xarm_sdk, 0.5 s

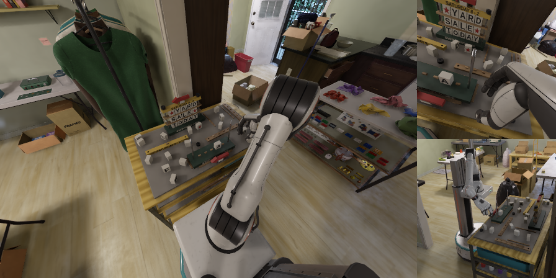R 414 -405 138, -6 30 -95, 99 -12 -10, 48, tips 21 32 177, 33 101 178, 9 101 178, -14 57 94, -30 55 84. Base. Head -31 49. Camera 7 113 804, 56 -34 -75, -52 -85 0
arm.set_servo_cartesian([413.7, -404.7, 137.8, -174.0, -17.0, 81.4])
arm.set_gripper_position(299)
arm.move_thumb(21.4, 31.8, 176.6)
arm.move_index(33.5, 100.9, 178.1)
arm.move_middle(9.1, 101.1, 177.8)
arm.move_ring(-13.7, 57.0, 93.9)
arm.move_little(-30.2, 55.5, 84.4)
base.move(0.0, 0.0, 0.0)
head.move(-31.4, 48.7)

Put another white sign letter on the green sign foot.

arm.set_servo_cartesian([420.2, -427.9, 136.9, -172.3, -12.1, 100.9])
arm.move_thumb(21.3, 32.2, 176.6)
arm.move_middle(9.1, 100.9, 178.0)
arm.move_ring(-13.8, 57.1, 94.1)
arm.move_little(-29.4, 55.5, 84.4)
